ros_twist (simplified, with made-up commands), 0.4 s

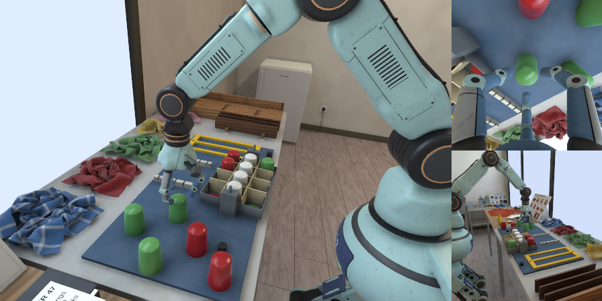R 502 51 899, 0 0 -100, 93 36 0, 53, tips 0 -35 147, 30 17 146, -30 17 147. Base. Camera 265 562 1331, 20 -86 -47, -96 -26 8

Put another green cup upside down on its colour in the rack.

twist: {linear: {x: 0.001, y: 0.000, z: -0.048}, angular: {x: 0.00, y: 0.00, z: 0.00}}
gripper: {position: 0.041}
thumb: {thumb_x: 0.000, thumb_y: 0.015, thumb_z: 0.000}
index: {index_x: -0.009, index_y: -0.005, index_z: 0.003}
middle: {middle_x: 0.012, middle_y: -0.008, middle_z: 0.000}
cmd_vel: {linear: {x: 0.000, y: 0.000}, angular: {z: 0.000}}
